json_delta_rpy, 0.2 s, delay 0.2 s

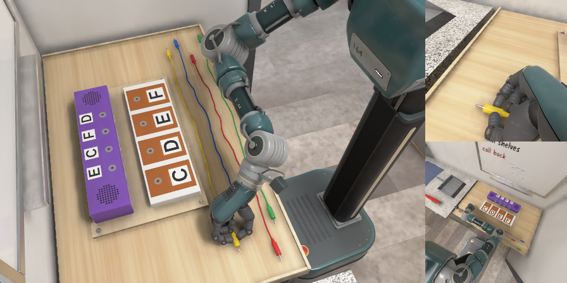R 468 186 0, 3 51 -86, 100 -5 0, 1, tips 17 34 107, 19 56 109, 6 43 74, -10 40 66, -22 39 60. Base. Camera 618 459 824, -20 -54 -82, -94 35 -1

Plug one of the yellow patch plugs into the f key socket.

{"arm": {"position": {"x": -0.3, "y": -1.1, "z": 13.3}, "rotation": {"roll": -0.3, "pitch": -0.1, "yaw": 0.0}, "grip": 0.00, "thumb": {"thumb_x": 0.4, "thumb_y": 3.9, "thumb_z": -1.8}, "index": {"index_x": 1.3, "index_y": -3.8, "index_z": -2.2}, "middle": {"middle_x": 0.0, "middle_y": 0.0, "middle_z": -1.0}, "ring": {"ring_x": 0.0, "ring_y": -0.1, "ring_z": -2.2}, "little": {"little_x": 0.5, "little_y": 0.0, "little_z": -1.1}}}
